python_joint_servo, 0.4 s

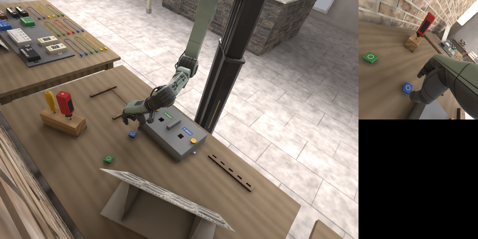R joints -70 27 77 -40 -103 83, 397 493 80, 2 -2 -100, 92 -38 3, 31, tips 20 23 149, 19 94 152, 8 52 90, -13 48 79. Torso joints 731. Base. Camera 317 1163 835, -13 -69 -71, -99 2 17
arm.servo_j([-1.223, 0.477, 1.335, -0.695, -1.797, 1.443])
arm.gripper.move(0.031)
arm.move_thumb(0.020, 0.023, 0.149)
arm.move_index(0.019, 0.094, 0.152)
arm.move_middle(0.008, 0.052, 0.090)
arm.move_ring(-0.013, 0.048, 0.079)
torso.move(0.731)
base.move(0.000, 0.000, 0.000)

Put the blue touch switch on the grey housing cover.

arm.servo_j([-1.221, 0.483, 1.288, -0.688, -1.761, 1.479])
arm.gripper.move(0.030)
arm.move_index(0.019, 0.091, 0.151)
arm.move_middle(0.007, 0.053, 0.090)
